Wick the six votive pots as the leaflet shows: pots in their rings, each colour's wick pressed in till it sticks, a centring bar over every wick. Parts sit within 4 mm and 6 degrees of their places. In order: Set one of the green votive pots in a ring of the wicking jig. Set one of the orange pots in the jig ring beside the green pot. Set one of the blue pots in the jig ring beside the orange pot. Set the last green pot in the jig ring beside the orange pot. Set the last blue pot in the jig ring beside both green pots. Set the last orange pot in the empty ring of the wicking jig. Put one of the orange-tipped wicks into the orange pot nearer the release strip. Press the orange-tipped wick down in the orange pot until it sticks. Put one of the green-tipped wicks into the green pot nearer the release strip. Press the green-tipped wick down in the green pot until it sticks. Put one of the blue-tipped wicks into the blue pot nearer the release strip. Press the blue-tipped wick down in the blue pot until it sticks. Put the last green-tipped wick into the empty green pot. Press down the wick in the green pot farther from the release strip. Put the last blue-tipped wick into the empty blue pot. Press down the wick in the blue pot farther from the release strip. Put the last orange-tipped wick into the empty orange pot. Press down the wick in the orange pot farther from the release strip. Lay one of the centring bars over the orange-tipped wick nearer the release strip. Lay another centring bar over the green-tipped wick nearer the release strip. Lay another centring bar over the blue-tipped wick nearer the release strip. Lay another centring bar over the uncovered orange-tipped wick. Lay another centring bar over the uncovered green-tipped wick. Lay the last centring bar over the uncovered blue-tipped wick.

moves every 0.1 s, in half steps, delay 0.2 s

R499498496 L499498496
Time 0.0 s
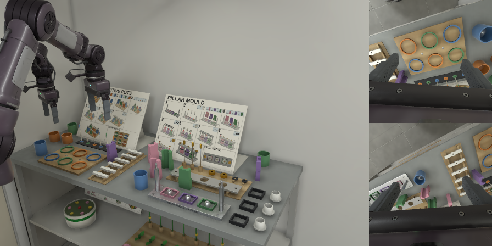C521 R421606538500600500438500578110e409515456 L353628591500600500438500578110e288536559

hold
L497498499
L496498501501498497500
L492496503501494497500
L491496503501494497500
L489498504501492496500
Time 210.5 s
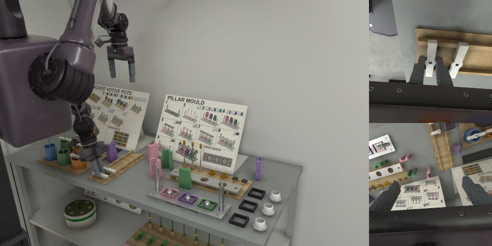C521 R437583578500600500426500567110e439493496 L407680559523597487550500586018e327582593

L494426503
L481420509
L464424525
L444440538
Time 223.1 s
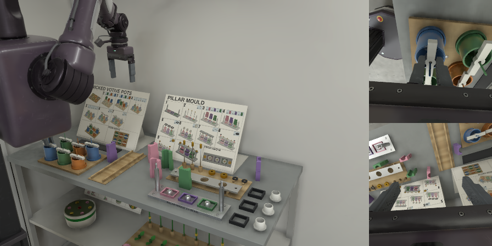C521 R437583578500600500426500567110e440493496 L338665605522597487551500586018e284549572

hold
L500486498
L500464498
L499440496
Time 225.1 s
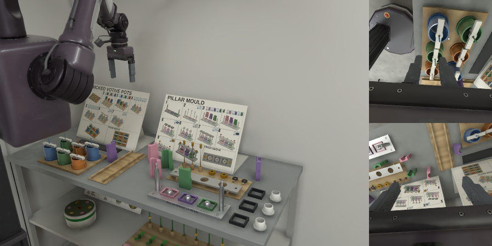C521 R436583578500600500426500567110e440493496 L336640601522597487551500586029e276541559

hold
hold
hold
hold
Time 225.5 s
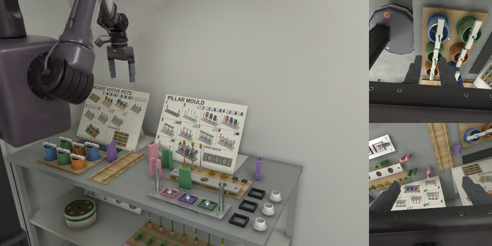C521 R436583578500600500426500567110e440493496 L336640601522597487551500586029e276541559

done
